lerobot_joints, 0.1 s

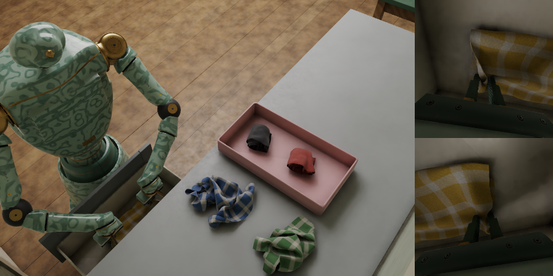R joints 57 26 -82 75 89 -92 72, 431 -162 571, -22 -3 -97, 11 -99 1, 21. L joints 61 15 -92 73 91 -86 93, 408 62 574, -23 -2 -97, 11 -99 -1, 20. Torso joints 232. Base. Camera 1202 -229 2047, -47 37 -80, 69 73 -6
{"right_j1.pos": 56.7, "right_j2.pos": 25.7, "right_j3.pos": -82.4, "right_j4.pos": 74.7, "right_j5.pos": 88.9, "right_j6.pos": -92.0, "right_j7.pos": 72.0, "right_grip.pos": 19, "left_j1.pos": 61.1, "left_j2.pos": 14.9, "left_j3.pos": -92.4, "left_j4.pos": 72.7, "left_j5.pos": 91.2, "left_j6.pos": -85.9, "left_j7.pos": 93.0, "left_grip.pos": 19, "t1.pos": 231.6, "forward.pos": 0.0, "left.pos": 0.0, "turn_left.pos": 0.0}

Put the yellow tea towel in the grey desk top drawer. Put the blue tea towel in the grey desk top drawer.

{"right_j1.pos": 56.6, "right_j2.pos": 26.0, "right_j3.pos": -82.3, "right_j4.pos": 74.4, "right_j5.pos": 88.9, "right_j6.pos": -91.7, "right_j7.pos": 71.3, "right_grip.pos": 24, "left_j1.pos": 60.9, "left_j2.pos": 15.3, "left_j3.pos": -92.3, "left_j4.pos": 72.8, "left_j5.pos": 91.0, "left_j6.pos": -85.5, "left_j7.pos": 92.6, "left_grip.pos": 24, "t1.pos": 231.5, "forward.pos": 0.0, "left.pos": -0.1, "turn_left.pos": 0.0}
